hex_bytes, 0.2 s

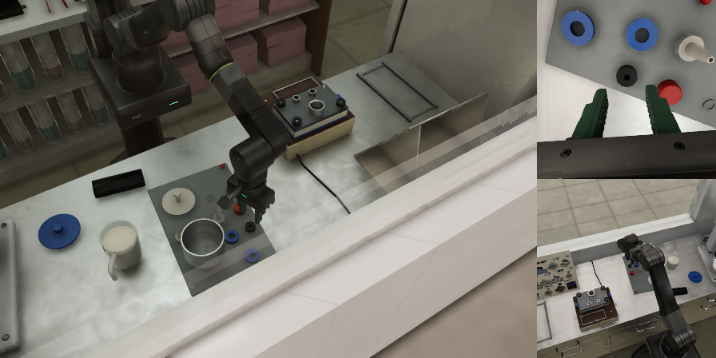R -12 1015 659, 0 100 0, -82 0 58, 39. Base. Camera 1099, 3 80 60, 100 -3 0

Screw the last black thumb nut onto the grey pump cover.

7FE80386F800800800A57800800800
